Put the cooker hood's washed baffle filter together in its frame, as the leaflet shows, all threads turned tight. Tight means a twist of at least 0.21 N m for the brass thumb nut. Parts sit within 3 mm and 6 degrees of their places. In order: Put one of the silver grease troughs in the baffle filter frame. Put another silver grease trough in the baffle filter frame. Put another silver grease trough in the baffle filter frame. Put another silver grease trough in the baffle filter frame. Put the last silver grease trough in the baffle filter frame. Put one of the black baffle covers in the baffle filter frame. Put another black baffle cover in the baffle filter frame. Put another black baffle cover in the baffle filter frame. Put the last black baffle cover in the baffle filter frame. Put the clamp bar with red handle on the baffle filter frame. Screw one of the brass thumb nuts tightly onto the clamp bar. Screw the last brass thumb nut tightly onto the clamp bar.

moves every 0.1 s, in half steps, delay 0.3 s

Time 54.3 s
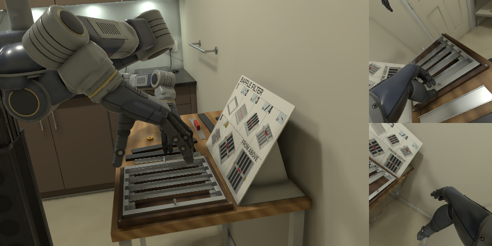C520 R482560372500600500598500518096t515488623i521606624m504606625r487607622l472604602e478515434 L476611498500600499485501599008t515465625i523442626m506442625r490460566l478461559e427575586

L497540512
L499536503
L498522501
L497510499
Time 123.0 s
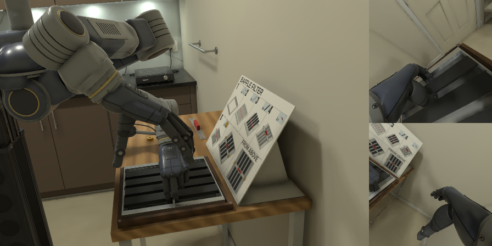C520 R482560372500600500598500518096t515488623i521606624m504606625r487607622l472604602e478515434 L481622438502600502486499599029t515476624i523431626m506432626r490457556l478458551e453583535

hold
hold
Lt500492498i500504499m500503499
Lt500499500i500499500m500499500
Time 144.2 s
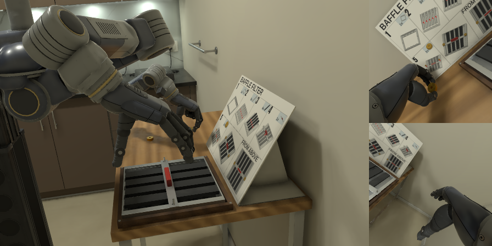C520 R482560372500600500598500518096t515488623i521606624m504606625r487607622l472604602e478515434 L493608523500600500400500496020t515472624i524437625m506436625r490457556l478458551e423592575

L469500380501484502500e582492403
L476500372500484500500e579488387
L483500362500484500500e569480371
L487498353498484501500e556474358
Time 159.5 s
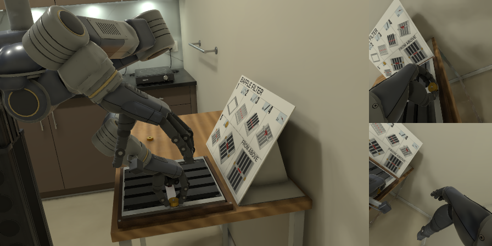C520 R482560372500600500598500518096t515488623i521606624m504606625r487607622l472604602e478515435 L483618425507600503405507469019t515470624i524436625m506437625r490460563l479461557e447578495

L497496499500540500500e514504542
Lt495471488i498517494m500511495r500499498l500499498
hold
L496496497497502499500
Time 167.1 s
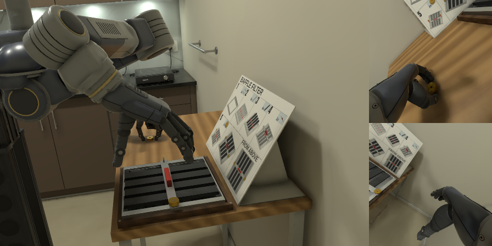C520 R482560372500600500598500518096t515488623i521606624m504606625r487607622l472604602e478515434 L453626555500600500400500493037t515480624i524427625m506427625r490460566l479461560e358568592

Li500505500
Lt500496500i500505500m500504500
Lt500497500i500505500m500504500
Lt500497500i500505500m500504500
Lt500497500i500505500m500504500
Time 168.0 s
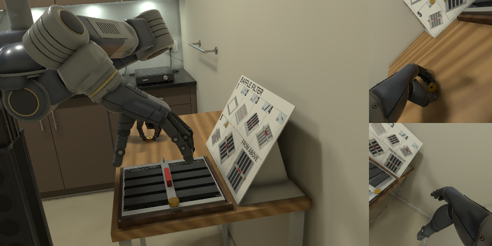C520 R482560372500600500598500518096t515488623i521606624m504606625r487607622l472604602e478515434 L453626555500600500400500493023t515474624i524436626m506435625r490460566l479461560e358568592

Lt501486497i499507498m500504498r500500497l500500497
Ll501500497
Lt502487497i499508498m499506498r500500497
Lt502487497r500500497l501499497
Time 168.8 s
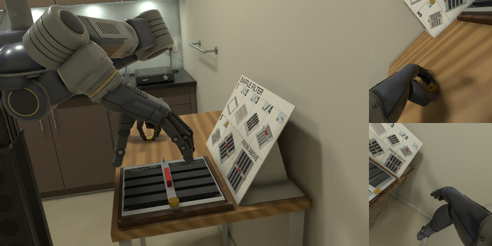C520 R482560372500600500598500518096t515488623i521606624m504606625r487607622l472604602e478515434 L453626555500600500400500493020t515472624i524438626m506437625r491460561l479460555e358568592

L500486500r500499497l500500498e509478514
L499472498t502485496i498509497m500507497l500499498e516458524
L500450496e518452524
L501434488500498500500t502484495r499499499e526460521
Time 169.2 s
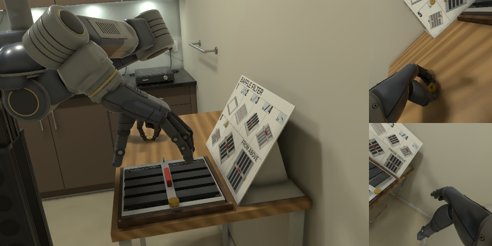C520 R482560372500600500598500518096t515488623i521606624m504606625r487607622l472604602e478515434 L453624555500600500400500493020t515472624i524437626m506437625r491460558l479460553e359566593

L507436468500494500500e549486523
L515448444500492500500t502483495i498510497r499498499l500499499
L524470420500488500500m500508497
L530490406500486500500
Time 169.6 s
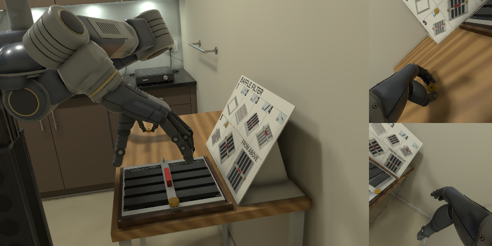C520 R481560372500600500598500518096t515488623i521606624m504606625r487607622l472604602e478515434 L454612551500600500400500491020t515472624i524438626m506437625r490459557l479459551e365559598

L530498401500486500500e695556473
L530500401500484500500e691546446
L529498399500484500500e677542420
L528498396502486499500e657536398
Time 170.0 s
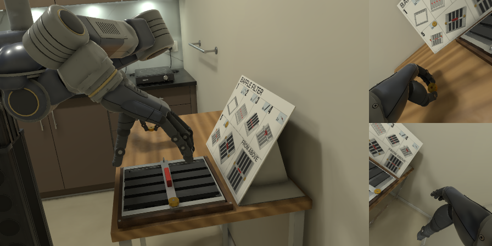C520 R482560372500600500598500518096t515488623i521606624m504606625r487607622l472604602e478515434 L460608532500600500402500481019t515472624i524438626m506437625r490458556l478458550e401571598

L529500393502486499500e637526383
L529502393500484500500e624492383
L529500393500484500500e616450389
L526502410500488500500e587442409
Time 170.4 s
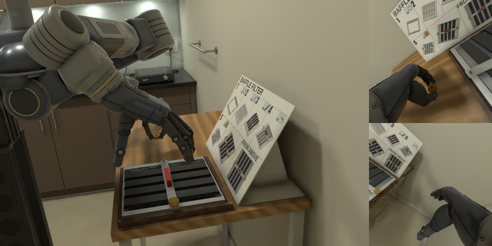C520 R482560372500600500598500518096t515488623i521606624m504606625r487607622l472604602e478515434 L467608510500600500405500469019t515472624i524438626m506437625r490458556l478458550e436578576

L515510435500492500500e552458433
L507514463e526474466
L503512488e510482493
L500510500497500499500e504486503
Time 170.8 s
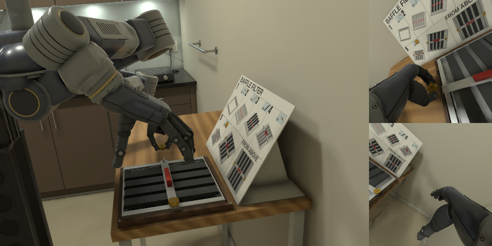C520 R482561372500600500598500518096t515488623i521606624m504606625r487607622l472604602e478515434 L473610490500600501409500459019t515472624i524438626m506437625r490458556l478458550e455569555

Le504484503
L496500502e504484503
L496500500e504482500
L498500501e503488501
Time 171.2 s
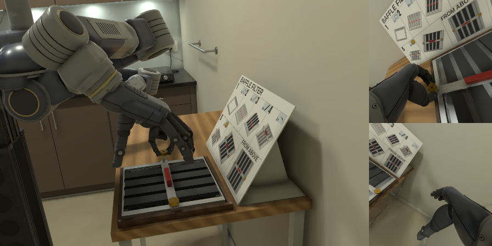C520 R482560372500600500598500518096t515488623i521606624m504606625r487607622l472604602e478515434 L474612488500600500409500459019t515472624i524438626m506437625r490458556l478458550e457565554

Le501496502
hold
hold
hold
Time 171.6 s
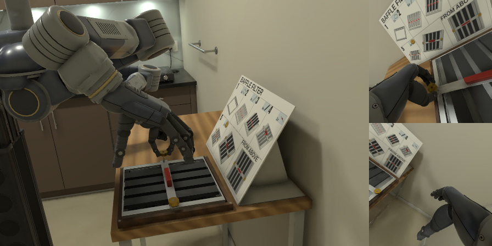C520 R482560372500600500598500518096t515488623i521606624m504606625r487607622l472604602e478515434 L474612488500600500409500459019t515472624i524438626m506437625r490458556l478458550e458562554

hold
hold
L496500502
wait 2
Le502492499
L496502500500498500500e505486496
L496506500e504486500
L496508500e504488503
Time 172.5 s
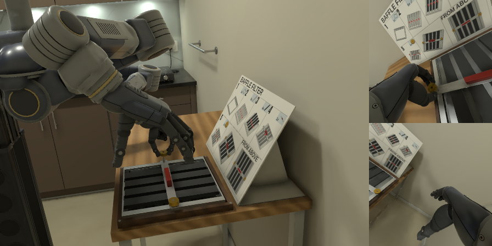C520 R482560372500600500598500518096t515488623i521606624m504606625r487607622l472604602e478515434 L473612488500600500409500459019t515472624i524438626m506437625r490458556l478458550e458562554

L498508501e502494504
L501508502e500498500
L499510503
L497512504
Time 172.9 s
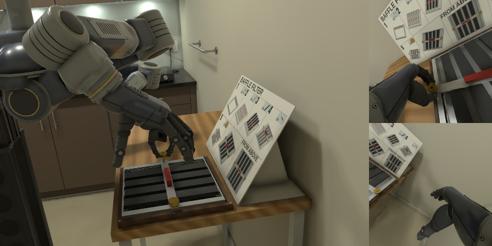C520 R482560372500600500598500518096t515488623i521606624m504606625r487607622l472604602e478515434 L473614488500600500409500458019t515472624i524438626m506437625r490458556l478458550e459560554

L496512502
L496508502
hold
L497500504
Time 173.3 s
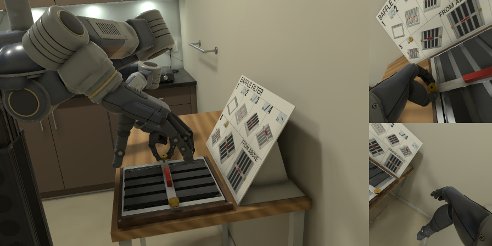C520 R482560372500600500598500518096t515488623i521606624m504606625r487607622l472604602e478515434 L473616488500600500409500458019t516472624i524438626m506437625r490458556l478458550e458561553

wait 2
L496500502501500497500t500491498i499505499m500503499
L495500498504500494500t499500500i500501500m500501500
L500500487t500502500i500499500m500499500
L509500478t500503500i500497500m500498500
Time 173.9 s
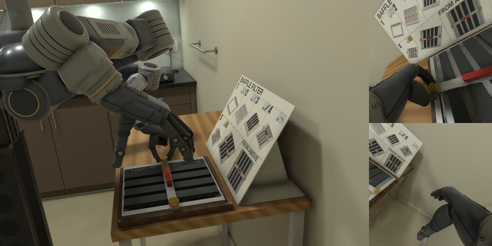C520 R482560372500600500598500518096t515488623i521606624m504606625r487607622l472604602e478515434 L473617488500600500409500458020t516472624i524438626m506437625r490458556l478458550e459561553

L526498481t501504500i500496500m500497500
L535498494t501502500i500496500m500498499e503488501
L510498517499500498500t500501500i500496500m500497500r500500503l500501503e496490520
L481500538t499499500i500497499r500501504e488498535
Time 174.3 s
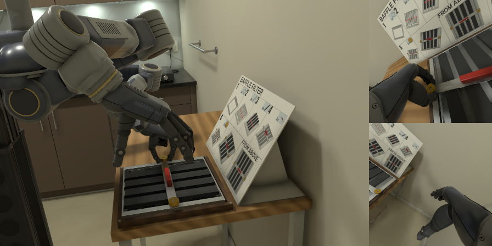C520 R482560372500600500598500518096t515488623i521606624m504606625r487607622l472604602e478515434 L475617485503600502409503458025t516475624i524435626m506434625r490458556l478458550e460561549

L473500551r500501503l501502506e483498548
L475500554t493498500r500500502e481496549
L458500533t491494499r500500502e493494519
L445500497t493491499e514484478
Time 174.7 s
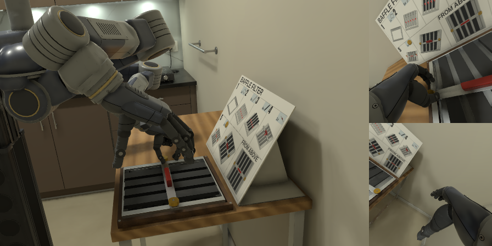C520 R482560372500600500598500518096t515488623i521606624m504606625r487607622l472604602e478515434 L476617489503600501409503458031t522478625i524431626m506432625r490458559l478459553e458560555

L473500466t499497499r500500502l500500502e528464447
L513498447t501500500i500501500r500500502e527466445
L524498433r500500502e520486440
L521498437i500508499r500500502
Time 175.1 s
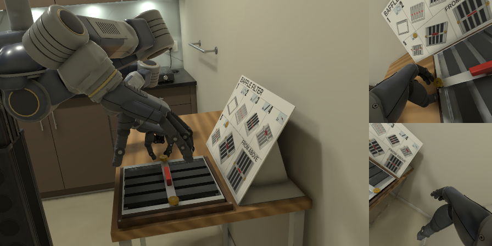C520 R482560373500600500598500518096t515488623i521606624m504606625r487607622l472604602e478515434 L468617493504600502409504458030t513474624i524428626m506431625r490458561l479461557e460555553

L534498473r500501501
L545500520i500501500m500507498r500501501
L522498545m500502499r500501501e488488550
L487500551m499500500r500500501l500500501e487492546
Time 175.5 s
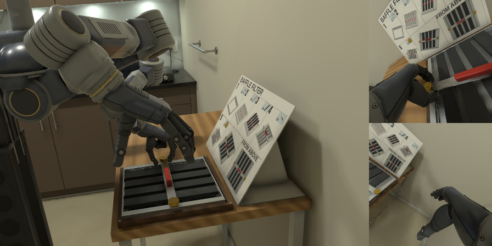C520 R482560372500600500598500518096t515488623i521606624m504606625r487607622l472604602e478515434 L473617481503600502409504458029t515475624i524432625m506429626r490459564l479461558e463554544

L476500551i500499500m500499500r500500501e485494547
L474500552r500500501e483496548
L457500531t491495499e493500519
L446500499t492491498
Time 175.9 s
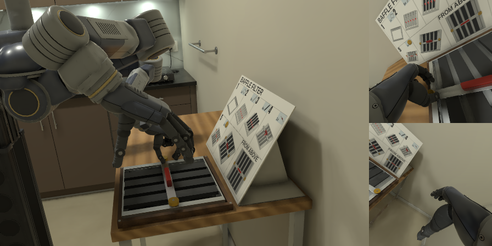C520 R482560372500600500598500518096t515488623i521606624m504606625r487607622l472604602e478515434 L476617490503600501409503459033t523480625i524432625m506432625r490459565l478461559e460552554

L473500466t498497499
L513500447t501500500
L524500433i501504500e516504446
L521500437i501507499e513498445
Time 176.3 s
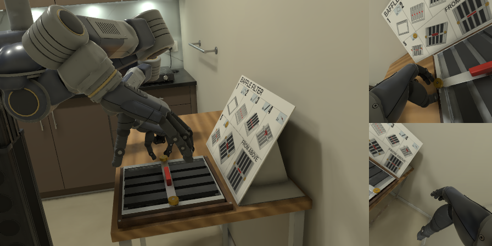C520 R482560373500600500598500518096t515488623i521606624m504606625r487607622l472604602e478515434 L468617492504600502409504458030t513474624i523427626m506431625r490460566l478461559e460554553

L534498473
L544498519i500501500m500507499
L521498543m500502500
L487500551i500499500e487494546
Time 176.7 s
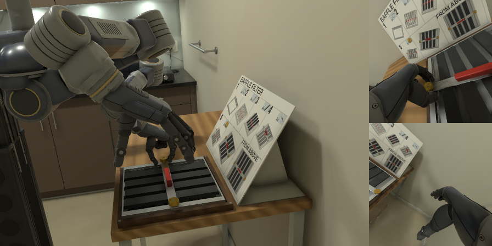C520 R482560372500600500598500518096t515488623i521606624m504606625r487607622l472604602e478515434 L473617481503600502409504458030t515475624i524432625m506429626r490460566l478461559e463554544

L477500553m500499500e485492547
L476500551t493498500e484492545
L458500529t491494499e493502519
L445500497t493491499e506514480
